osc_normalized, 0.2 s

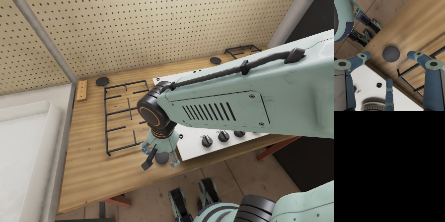R 240 145 885, 0 0 -100, 95 30 0, 92, tips 0 -55 147, 46 27 147, -46 27 147. Base. Head -17 53. Camera 65 188 1349, 58 -18 -79, -30 -96 0

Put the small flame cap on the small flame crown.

[-0.019, 0.026, -0.101, 0.001, 0.001, -0.015, -0.33, 0.000, 0.000, 0.000, 0.000, 0.000, 0.000, 0.000, 0.000, 0.000, 0.000, 0.000, 0.000, 0.000, 0.000]
